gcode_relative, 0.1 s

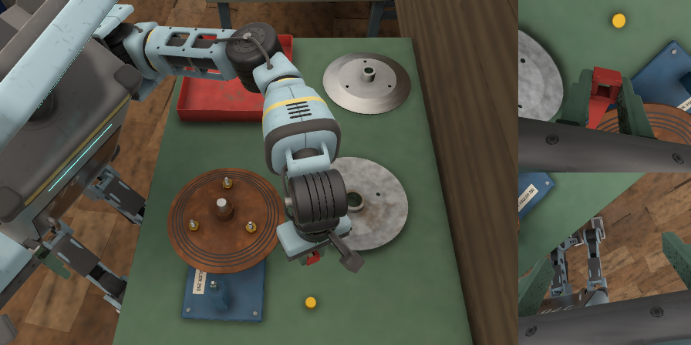R 354 -247 355, 0 0 -100, 0 -100 0, 110. L 616 67 167, 1 0 -100, -60 -80 0, 25. Base. Camera 712 -210 882, -31 45 -84, 87 49 -6

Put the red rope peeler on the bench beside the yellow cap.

T2 G91 G1 X8.6 Y7.6 Z-22.1 A0.0 B0.0 C4.0 S0.5
